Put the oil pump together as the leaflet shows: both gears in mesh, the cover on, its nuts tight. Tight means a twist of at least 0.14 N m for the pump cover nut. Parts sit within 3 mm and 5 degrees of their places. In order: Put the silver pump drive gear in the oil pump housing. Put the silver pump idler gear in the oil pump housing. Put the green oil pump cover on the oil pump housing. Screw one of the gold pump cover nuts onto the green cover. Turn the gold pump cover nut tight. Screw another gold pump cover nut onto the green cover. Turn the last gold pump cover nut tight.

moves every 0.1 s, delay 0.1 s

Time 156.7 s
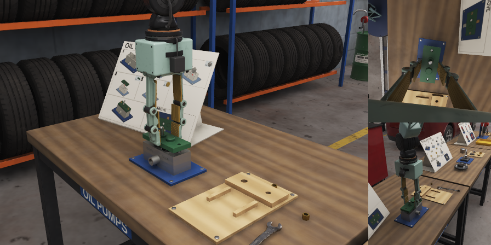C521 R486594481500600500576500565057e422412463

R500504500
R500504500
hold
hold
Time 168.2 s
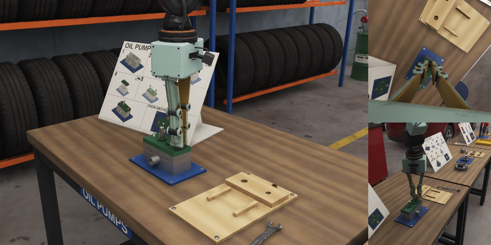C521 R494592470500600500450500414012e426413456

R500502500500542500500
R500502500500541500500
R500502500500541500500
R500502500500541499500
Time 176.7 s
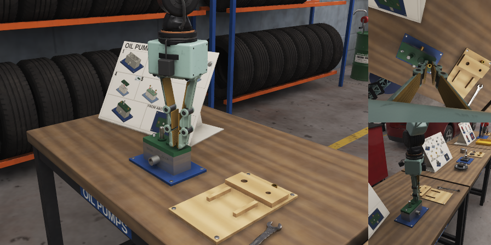C521 R494593470500600500582500443012e426413456

R500500500500541500500
R500500500500541500500
R500500500500541500500
R500500500500541500500
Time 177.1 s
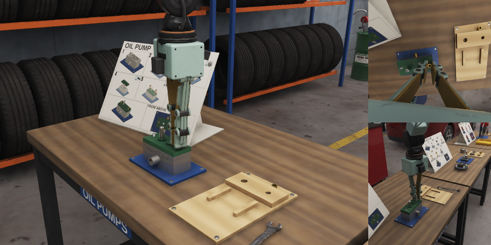C521 R494593470500600500526500404012e426413456

R500500500500541500500
R500500500500541500500
R500500500500541500500
R500500500500541500500
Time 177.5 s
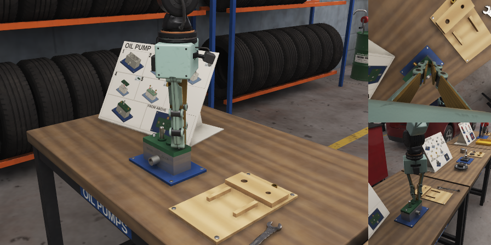C521 R494593470500600500466500406012e426413456

R500500500500542500500
R500500500500542500500
R500500500500541500500
R500500500500541500500
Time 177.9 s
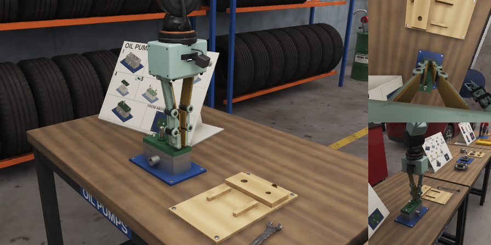C521 R494593470500600500422500437012e426413456

R500500500500541500500
R500500500500541500500
R500500500500541500500
R500500500500541500500
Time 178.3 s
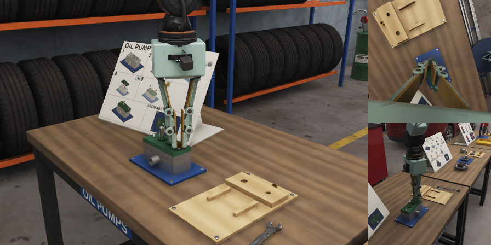C521 R494593470500600500400500501012e426413456

R500500500500541500500
R500500500500541500500
R500500500500540500500
R500500500500539500500
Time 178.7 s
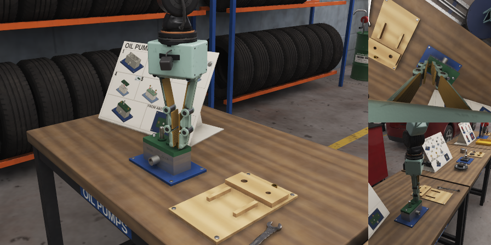C521 R494593470500600500419500559012e426413456

R500500500500534500500
R500500500500524500500
R500500500500514500510
R500500500500506500506
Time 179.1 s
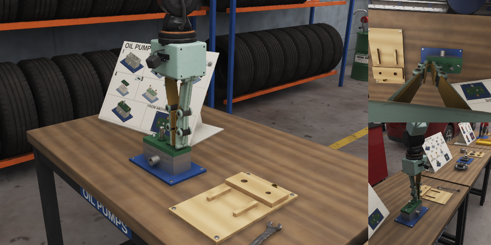C521 R494593470500600500445500584012e426413456

hold
hold
hold
hold
R500499500500494500500
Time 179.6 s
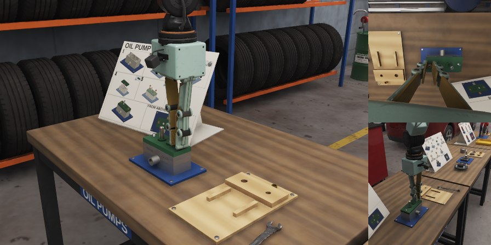C521 R494593470500600500448500585018e426413456

R500497500500486500500
R500497500500473500500
R500498500500463500500
R500499500500459500500
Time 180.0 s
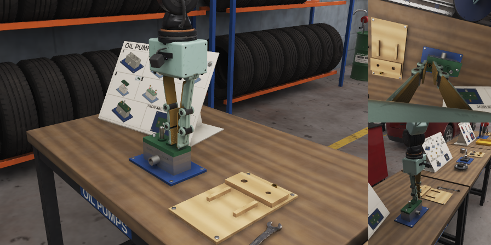C521 R494592470500600500421500561018e425413456

R500499500500459500500
R500500500500459500500
R500501500500459500500
R500500500500460500500
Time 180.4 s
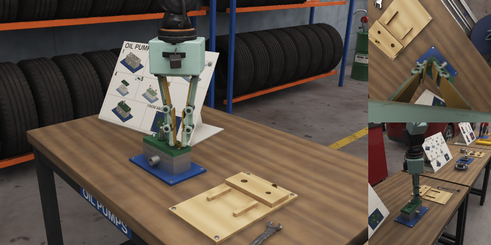C521 R494592470500600500400500504018e425413456

R500500500500460500500
R500500500500460500500
R500500500500459500500
R500500500500459500500
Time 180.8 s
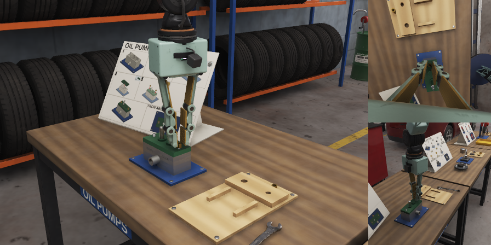C521 R494592470500600500416500446018e425413456

R500500500500459500500
R500500500500460500500
R500500500500460500500
R500500500500460500500
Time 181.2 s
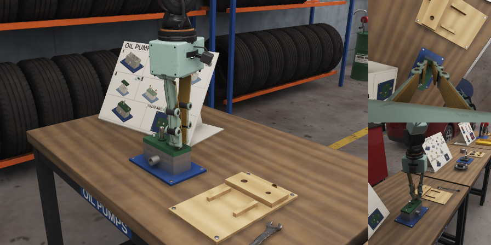C521 R494592470500600500454500411018e425413456

R500500500500460500500
R500500500499459500500
R500500500499459500500
R500500500500460500500
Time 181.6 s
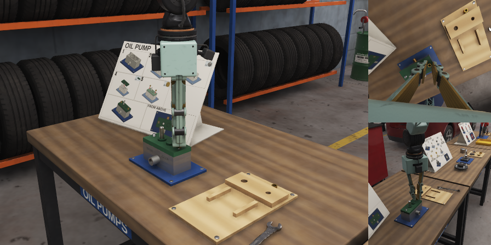C521 R494592470500600500521500402018e425413456

R500500500500460500500
R500500500500460500500
R500500500500459500500
R500500500500459500500
